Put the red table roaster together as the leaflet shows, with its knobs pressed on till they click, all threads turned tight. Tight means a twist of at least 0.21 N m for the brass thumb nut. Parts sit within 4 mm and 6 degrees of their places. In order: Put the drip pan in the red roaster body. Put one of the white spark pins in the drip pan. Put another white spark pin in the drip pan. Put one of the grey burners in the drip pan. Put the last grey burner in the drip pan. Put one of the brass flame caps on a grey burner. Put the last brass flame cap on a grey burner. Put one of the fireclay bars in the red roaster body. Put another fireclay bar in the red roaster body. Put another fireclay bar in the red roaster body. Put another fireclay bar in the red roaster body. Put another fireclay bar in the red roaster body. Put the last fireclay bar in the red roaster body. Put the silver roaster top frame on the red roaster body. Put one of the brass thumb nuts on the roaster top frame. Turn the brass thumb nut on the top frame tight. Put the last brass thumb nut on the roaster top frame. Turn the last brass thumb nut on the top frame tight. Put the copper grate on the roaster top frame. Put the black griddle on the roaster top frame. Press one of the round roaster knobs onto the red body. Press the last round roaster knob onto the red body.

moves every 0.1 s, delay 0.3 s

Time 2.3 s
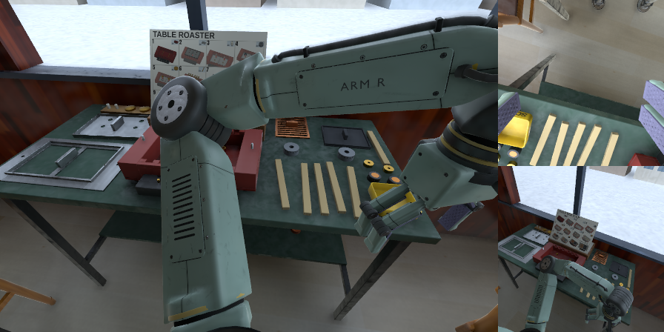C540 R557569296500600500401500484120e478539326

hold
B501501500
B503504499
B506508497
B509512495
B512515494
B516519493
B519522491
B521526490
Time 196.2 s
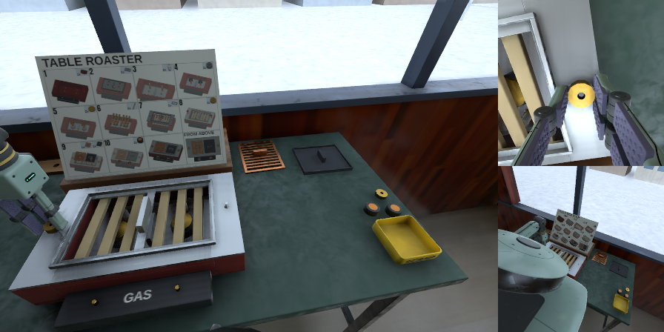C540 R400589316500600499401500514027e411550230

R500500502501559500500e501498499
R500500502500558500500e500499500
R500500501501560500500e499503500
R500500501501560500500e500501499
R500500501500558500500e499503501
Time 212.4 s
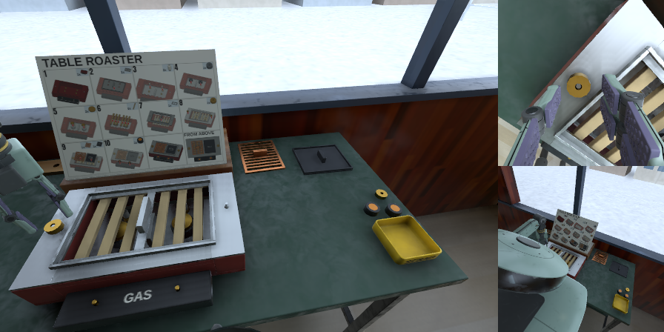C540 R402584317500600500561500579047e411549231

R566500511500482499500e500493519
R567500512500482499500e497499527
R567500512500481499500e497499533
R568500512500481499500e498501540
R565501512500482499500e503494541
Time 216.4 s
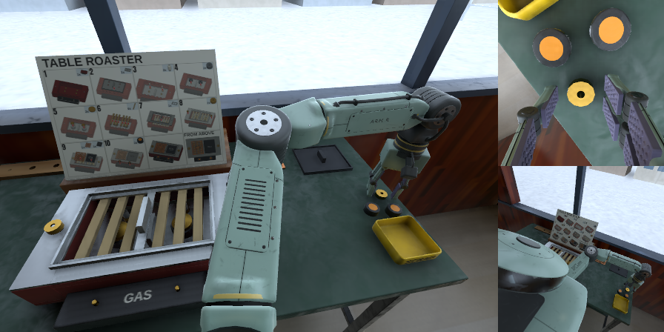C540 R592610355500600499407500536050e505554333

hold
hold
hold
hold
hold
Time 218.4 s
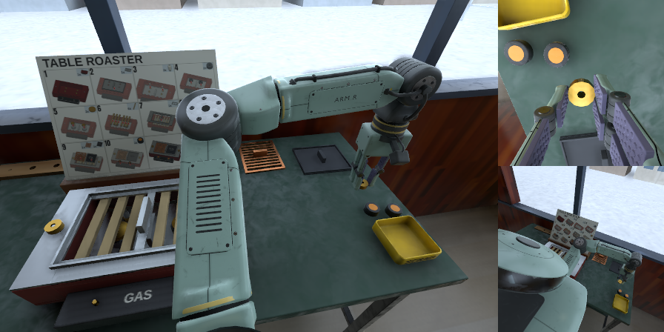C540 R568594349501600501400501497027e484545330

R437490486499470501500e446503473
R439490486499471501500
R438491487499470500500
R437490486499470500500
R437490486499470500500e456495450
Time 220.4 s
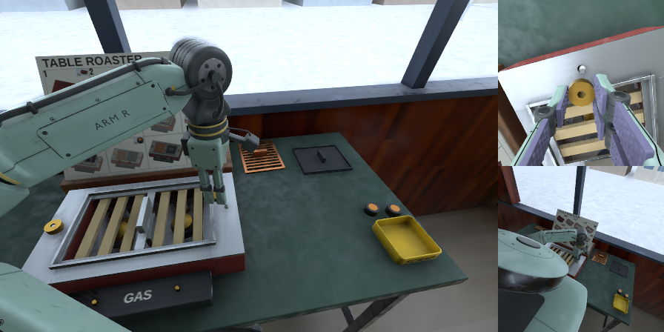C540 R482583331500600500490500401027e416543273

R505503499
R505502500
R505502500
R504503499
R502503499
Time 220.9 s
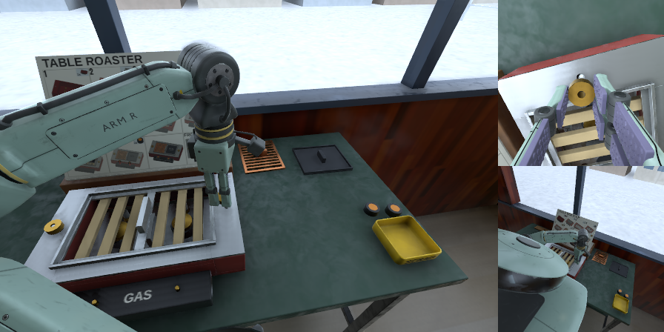C540 R485585330500600500490500401027e416543274

R501503500
hold
R500503500
R500504500
R500504500
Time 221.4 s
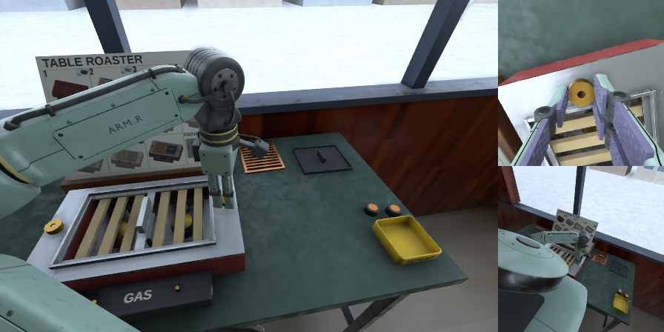C540 R486586330500600500490500401027e417543275

R500504500
R500504500
R500504500
R500503500
hold
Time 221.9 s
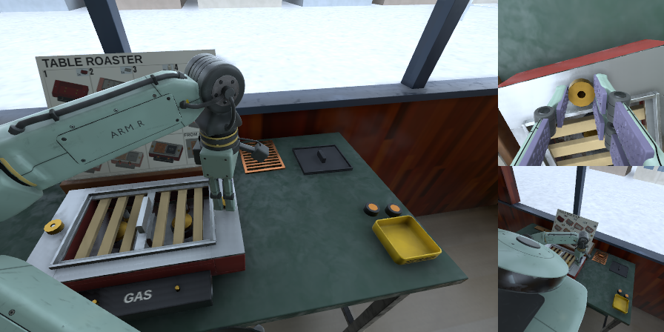C540 R486588330500600500490500401027e416544275

hold
R500500500
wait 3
R500501500500523500504
R500502500500545500500e496521511
R500502500500555500500e497514507
R500502500500556500500e498505501
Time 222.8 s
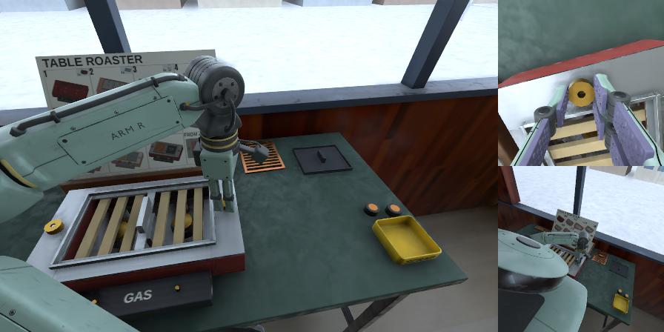C540 R486589330500600500487500401027e416544276

R500502500500556500500e499502500
R499502500500556500500e499501499
R499502500500555500500e499500498
R499501500500556500500e499501499
R499501500500555500500e499501499
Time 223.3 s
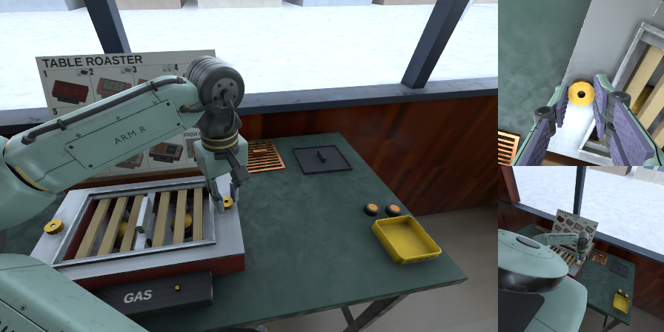C540 R486589330500600500409500458027e415550279

R499501500500556500500e500500499
R499501500500557500500e500500499
R498501500500556500500e499500498
R498501500500556500500e499500499
R498501501500556500500e500500500
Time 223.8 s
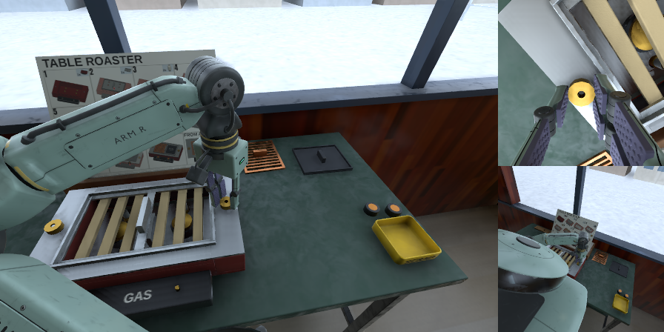C540 R487589330500600500417500556027e415550279

R498501501500556501500e500499500
R498501501501557501500e500499499
R498501501501555500500e500500499
R498501501501556500500e501499499
R498501502501556501500e500499499
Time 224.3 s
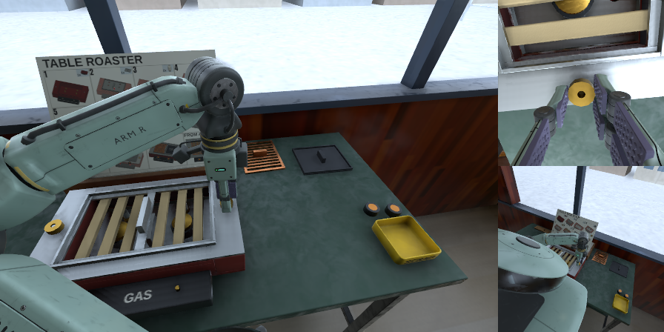C540 R487589330500600499505501600027e415550279

R498501502501556501500e500503502
R499501502501556500500e500502501
R499501502501556500500e500498498
R499501502501556500500e500501500
R499501502501555500500e500501500
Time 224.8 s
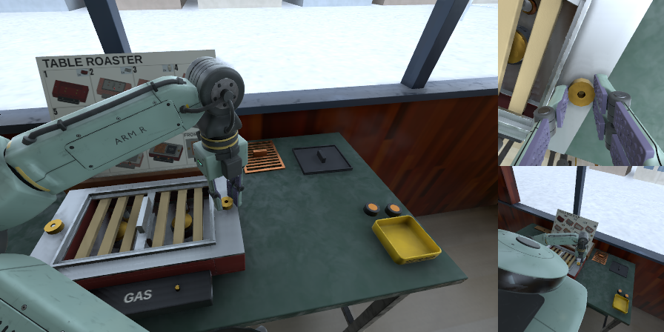C540 R486589330500600499588500547027e415550279

R499501502501555500500e499508504
R499501502501553500511e499516509
R500501502500531500500
R500501501500506500500
R500500500500475500500
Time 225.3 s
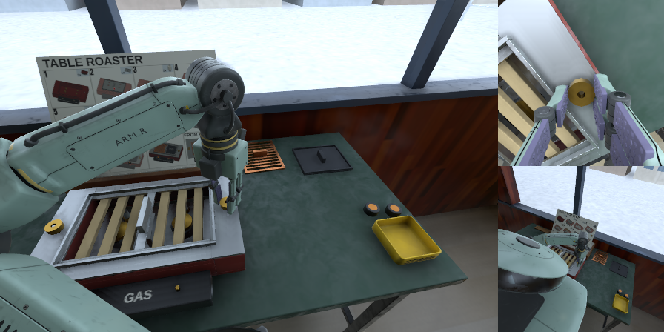C540 R486589330500600500587500450027e415551280

R500500499500453500500e502475485
R500500500500443500500e504467480
R500499500500442500500
R500499500500442500500e503484490
R500500500500441500500e501495497
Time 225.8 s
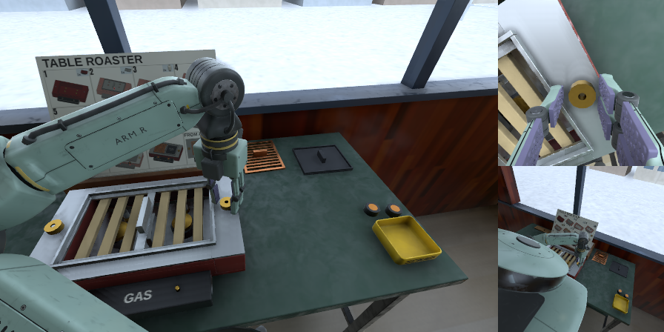C540 R486590330500600500597500476038e416550279

R500500500500442500500e500497497
R500500500500442500500e500498498
R500500500500442500500e499501499
R500500500500442500500e498505502
R500500500500441500500e499501500
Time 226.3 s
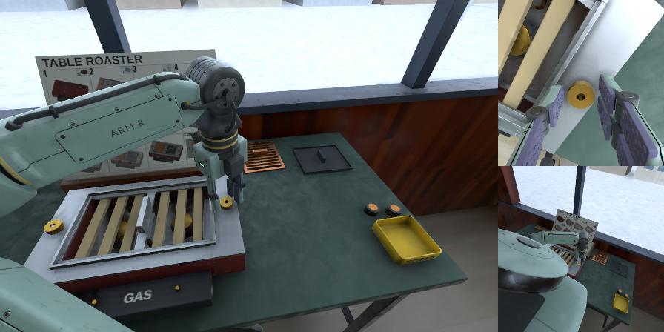C540 R486589330500600499566501575038e417541274

R500500500500441500500e500499499
R500500500500442500500e500500500
R500500500500442500500e500499499
R500500500500442500500e500499499
R500500500500441500500e500502501
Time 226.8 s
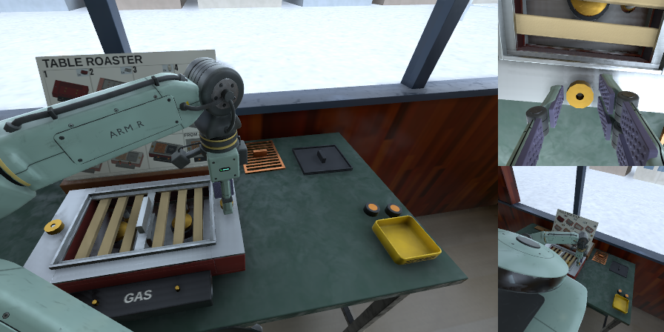C540 R486589330500600500465500594038e417541274

R500500500500441500500e499504502
R500500500500442500500e500500500
R501500500500442500500e501496498
R500500500500442500500e500499499
R500500500500442500500e498505502
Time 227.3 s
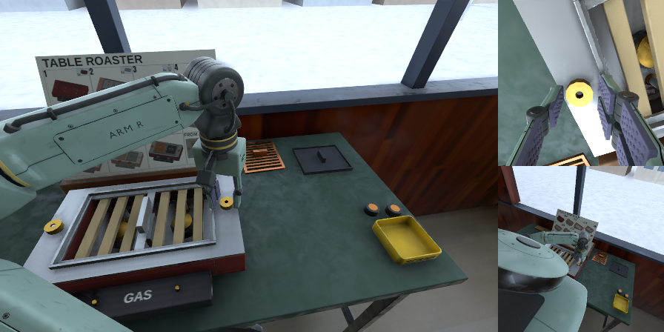C540 R486589330500600500401500513038e417542274

R500500500500441500500e499502501
R500501500500442500500e500498499
R500500500500446500483e499502501
R500500500500466499500e498507503
R500500500500495500500
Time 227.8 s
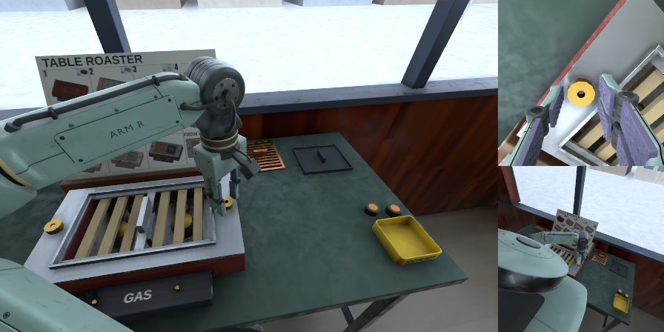C540 R486589330500600500441500419038e417542274

R500500500500525500500
R500500501500547500500
R500500500500557500500e497515508
R500500500501558500492e500501500
R500500500501559500500e500501500
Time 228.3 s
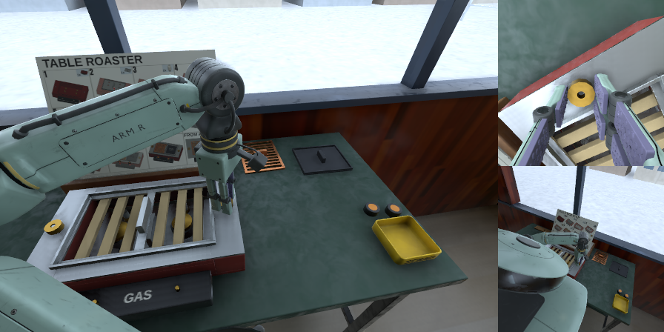C540 R486590330500600500454500411028e416545276

R499500500500559500500e500501500
R499500500500558500504e501497498
R499500500500558500500e500500500
R499500500500558500500e500501501
R499500501501559500500e500499499
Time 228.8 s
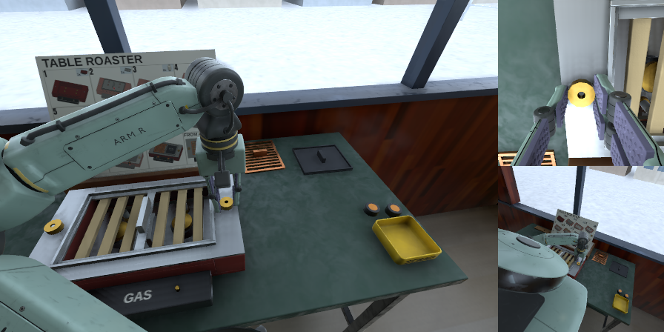C540 R486589330501600500400501499028e415550278

R499500501501560500500e500498498
R499500501501559501500e500501501
R499500501501558501500e500499500
R499500501500558500500e500497498
R499500501501557500500e500500500
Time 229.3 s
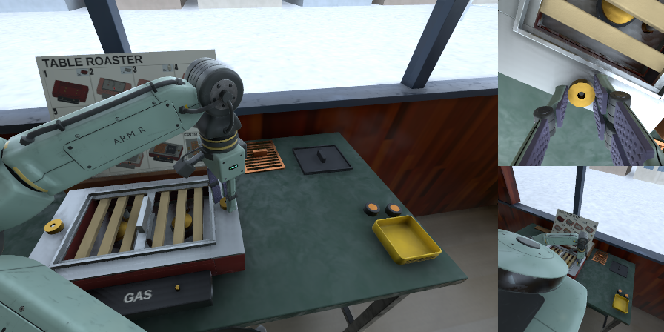C540 R486589330501600500453501588028e415550278

R499500501501558500500e500500500
R499500501501558500500e501497499
R499500501501558500500e500499498
R499500501501558500500e501501501
R499500501500559500500e500502501
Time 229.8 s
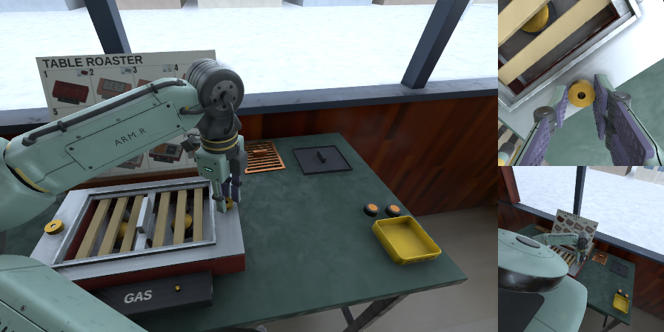C540 R486590330500600499556500583027e415550279

R500500501501558500500e500503502
R500500501501558500500e500501501
R500500501500559500500e499510506
R500500501500555500500e499520512
R499500501500535500500
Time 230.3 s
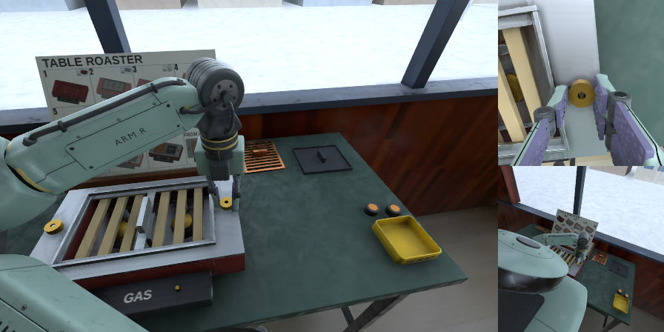C540 R486590330500600500600500491027e415551279

R499500500500513500500
hold
hold
R500500500500498500510
R500500500500492500500
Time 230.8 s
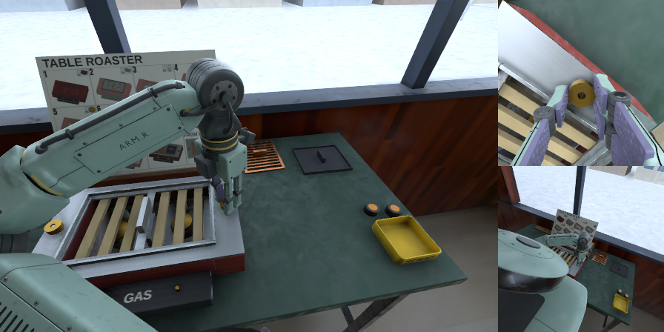C540 R486590330500600500574500433027e415557282

R500500500500472500500e501484491
R500500500500453500500
R500500500500443500500e503470482
R500500500500442500500e505468481
R499500500500441500500e504479487
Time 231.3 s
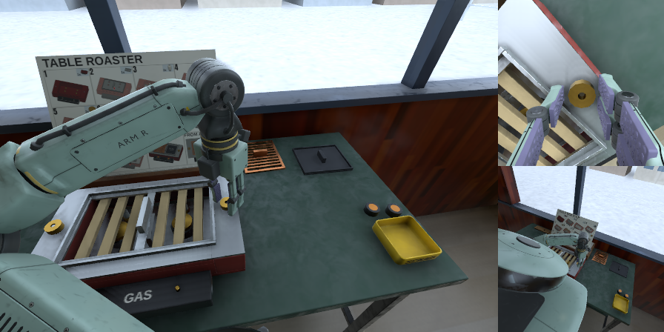C540 R486590330500600500590500456038e415554281

R500499500500442500500e502491494
R500500500500441500500e501496497
R500500500500442500500e499501500
R500500500500442500500e499501500
R500500500500442500500e500497498
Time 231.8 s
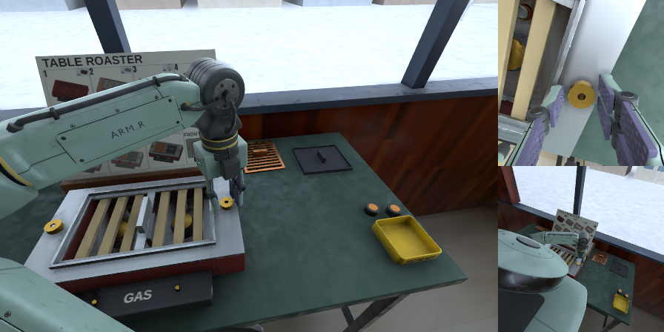C540 R486590330500600499581501559037e417542274

R500500500500442500500e500499499
R500500500500441500500e499505502
R500500500500442500500e499504501
R501500500500441500500e500498499
R501500500500442500500e500498499
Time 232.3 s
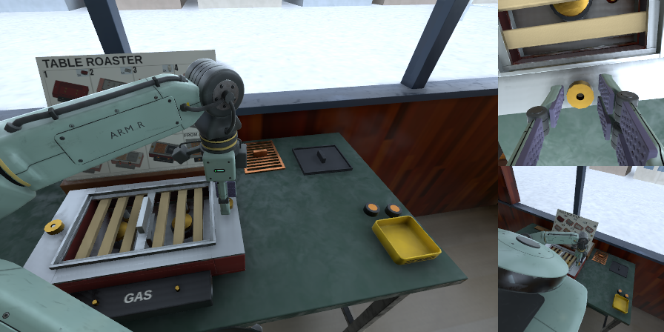C540 R486590330500600500487500599037e417541274

R500500500500441500500e500501501
R499500500500442500500e500498498
R500500500500442500500e500498499
R500500500500442500500e499503501
R500500500500441500500e499505502
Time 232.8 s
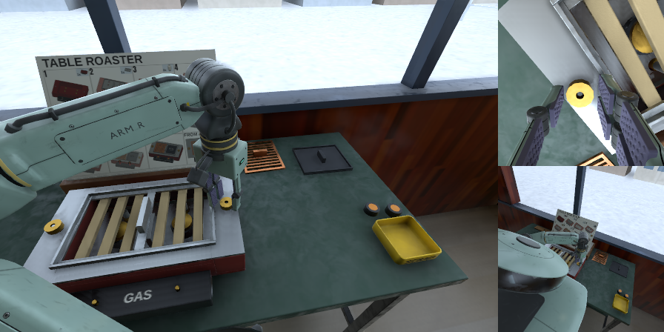C540 R486590330500600500406500534037e417542274

R500500500500440500500e500499499
R500500500500442500500e500498499
R500500500500442500500e500500500
R500500500500446500483e501496497
R500500500500467500500
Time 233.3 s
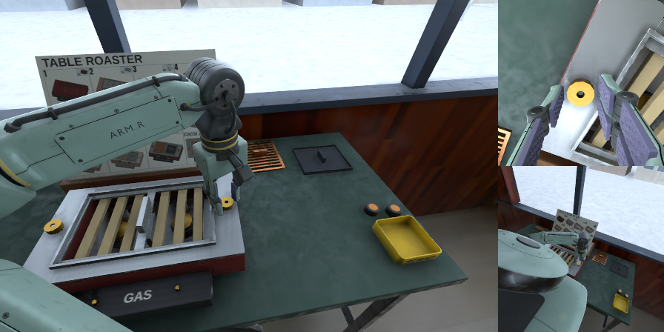C540 R486590330500600500426500433037e417541274

R500500500500495500500
R500500500500524500500
R500500501500547500500
R500500500500558499500e494529516
R500500500500558499500e497514507
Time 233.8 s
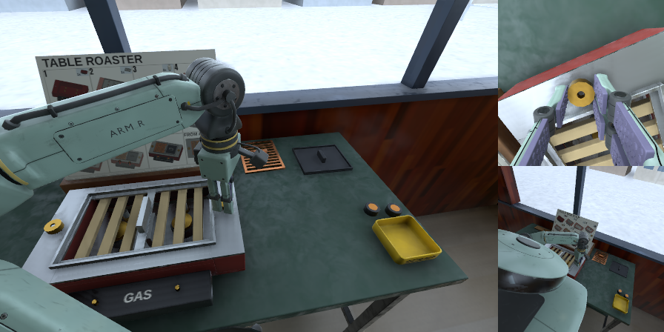C540 R486590330500600500471500404028e417540273

R500500500500558500500e499506503
R500500500500559500500e499506503
R500500500500559500500e499501500
R499500500500560500500e500497498
R499500500500558500500e499501499
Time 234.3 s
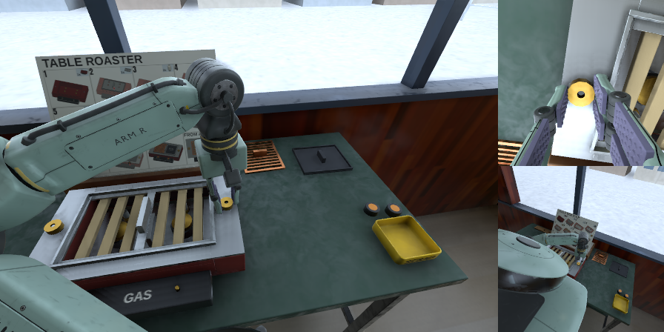C540 R486590330500600500403500476027e415550278

R499500500500558500500e499501499
R499500500500559500500e500497498
R498500500500558500500e499501499
R498500500500559500500e499502500
R498500500500559500500e500498498
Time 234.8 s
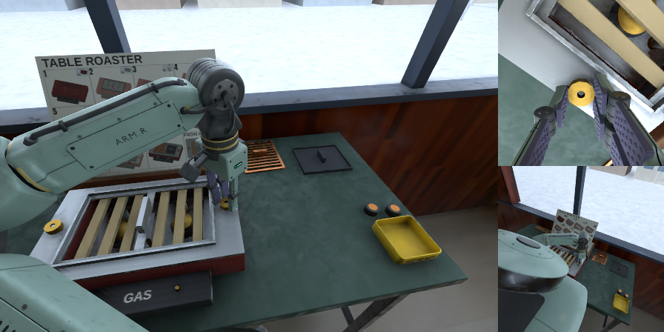C540 R487590330500600500434500575027e415550279

R498500501500558500500e500497498
R498500501500559500500e500501500
R498500501501558500500e500500499
R498500501501559500500e500498498
R498500502501559500500e500500500
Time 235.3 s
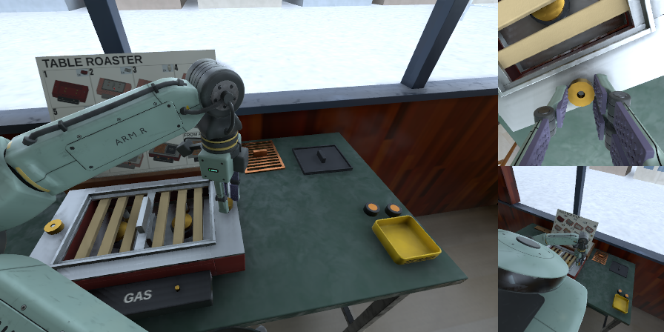C540 R487590330500600499535501594027e415550279

R498500502501558500500e500501500
R498500502501558500500e500498498
R499500502501559500500e499505502
R499500502501558500500e498516508
R499500502501554500511e499509504
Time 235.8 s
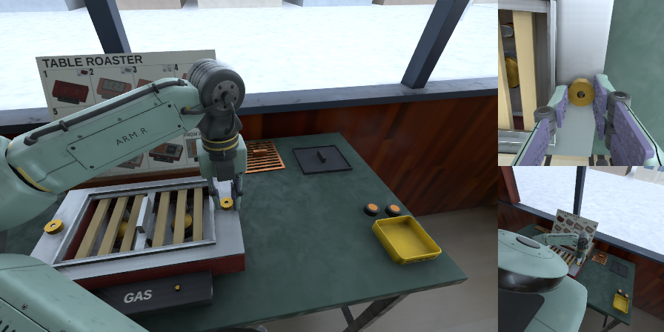C540 R486590330500600499599500512027e415550279

R499500502501533499500
R499500502501506499500e500496496
R500500501500476500500
R501500500500453500500e504472485
R500500499500443500500
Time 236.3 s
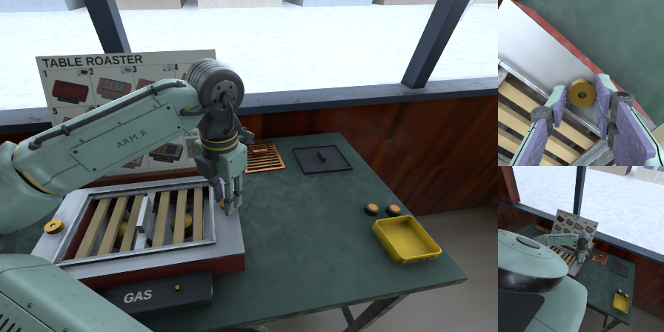C540 R486590330500600500576500435035e415553280

R499500499500441500500
R500500500500441500500e502492495
R500500500500442500500e500499499
R501500500500442499500e499503501
R500500500500440500500e499502501
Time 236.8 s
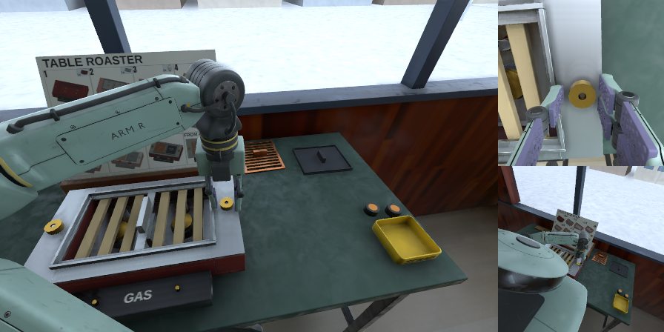C540 R486590330499600500598501519038e417542274

R500500500500442500500e501498499
R500500500500442500500e501497498
R500500500500440500500e500501500
R500500500500441500500e499505503
R500500500500440500500e500501501
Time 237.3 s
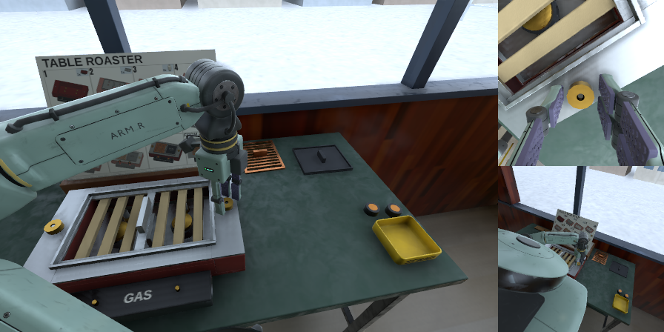C540 R486590330500600500530500595038e417542274

R500500500500441500500e500499500
R500500500500442500500e499501500
R500500500500441500500e500499499
R500500500500441500500e501497498
R500500500500442500500e500500500
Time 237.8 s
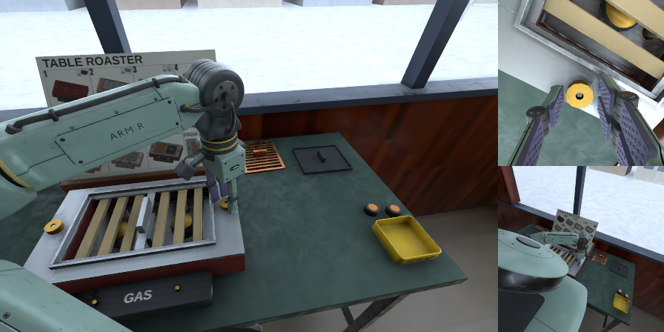C540 R486590330500600500430500571038e417542274

R500500500500442499500e498506502
R500500500500441499500e500502501
R500500500500442500500e501497499
R500500500500442500500e501499501
R500500500500441500500e500500501
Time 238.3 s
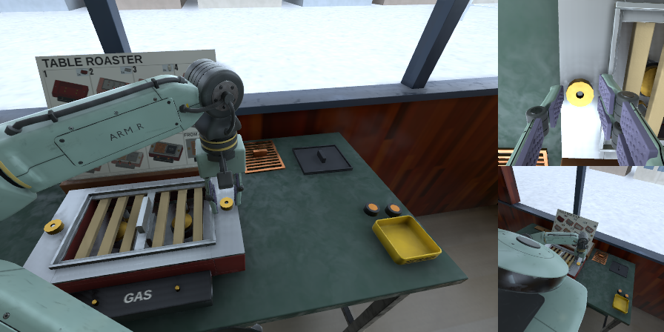C540 R486590330500600500404501471038e417542274

R500500500500446500500e501498499
R500500500500465500500
R500500500
hold
hold
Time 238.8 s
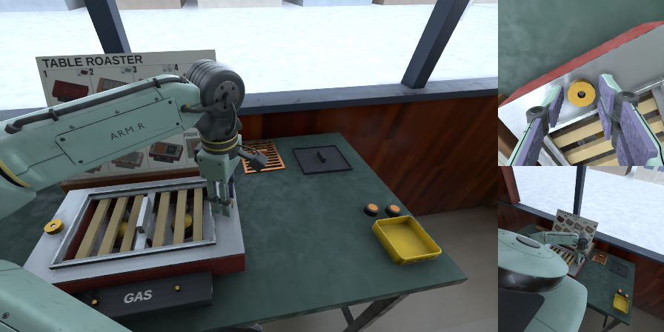C540 R486590330500600500475500403038e417541273

R500500500500502500483
R500500500500507500500
R500500500500527500500
R500500500500547500500
R500500500500557500500e495525514
